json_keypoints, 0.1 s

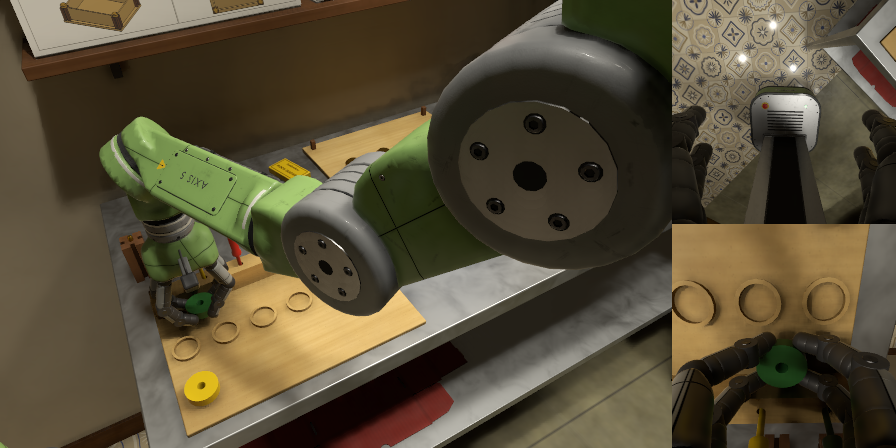R 570 -332 32, 0 0 -100, 64 77 0, 13, tips 20 -13 144, 18 15 144, -18 19 145, -18 -21 146. L 389 15 218, 0 0 -100, 0 -100 0, 126, tips 18 74 147, 18 -74 147, -18 -74 147, -18 74 147. Base. Camera 178 0 554, 34 -70 -63, -92 -39 -6
{"right": {"points": [570.2, -332.2, 151.9, 559.8, -344.9, 31.9, 580.6, -319.7, 31.9], "thumb": [19.5, -13.4, 143.6], "index": [18.4, 15.3, 144.3], "middle": [-18.4, 18.8, 145.2], "ring": [-18.4, -21.1, 146.3]}, "left": {"points": [389.2, 14.4, 338.1, 388.8, -58.4, 218.0, 388.8, 87.7, 218.2], "thumb": [18.4, 74.0, 146.6], "index": [18.4, -74.1, 146.5], "middle": [-18.4, -74.1, 146.5], "ring": [-18.4, 74.1, 146.5]}, "base": [0.0, 0.0, 0.000]}

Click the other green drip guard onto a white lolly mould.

{"right": {"points": [567.8, -335.0, 193.1, 561.4, -342.8, 73.1, 574.2, -327.4, 73.1], "thumb": [18.6, -4.1, 139.6], "index": [18.4, -4.7, 135.8], "middle": [-18.4, -5.6, 134.9], "ring": [-18.4, 5.4, 134.8]}, "left": {"points": [388.7, 14.8, 338.3, 388.4, -58.1, 218.2, 388.5, 88.0, 218.3]}, "base": [0.1, 0.0, 0.001]}
